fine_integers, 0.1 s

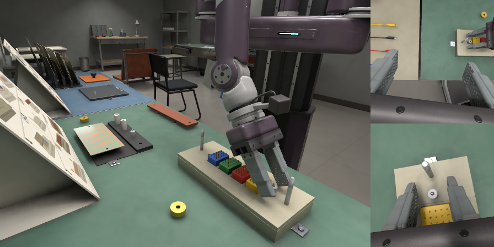R 379 156 60, 16 58 -80, 96 -27 0, 42. L 301 378 352, 53 -23 -82, -40 -92 -1, 94. Base. Camera 749 232 324, -73 -56 -39, -62 79 2
37876,15600,5976,-21184,-16102,-7099,4239,30121,37843,35177,28230,-5929,9012,9400,0,0,0

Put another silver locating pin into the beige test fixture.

37873,15168,7744,-21244,-16061,-7053,4239,30132,37864,35164,28233,-5932,9018,9400,-9,2,1
